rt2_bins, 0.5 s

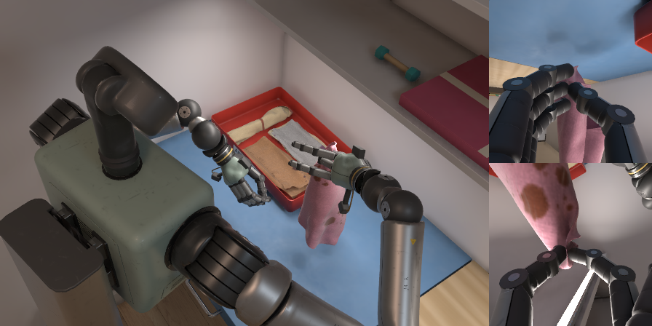R 525 -124 407, 42 81 -41, -80 54 26, 0, tips 0 -13 145, 23 94 136, 0 5 142, -23 95 135. L 475 39 159, 19 -71 -68, 97 26 0, 0, tips 0 6 145, 23 -6 146, 0 -9 147, -23 -5 146. Base. Camera -284 -606 1349, 50 47 -73, 69 -73 1

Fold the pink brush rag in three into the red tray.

0 116 130 130 93 100 178 255 128 128 128 128 128 128 128 128 128 128 128 128 128 128 128 128 128 128 255 128 128 128 128 128 128 128 128 128 128 128 128 128 128 128
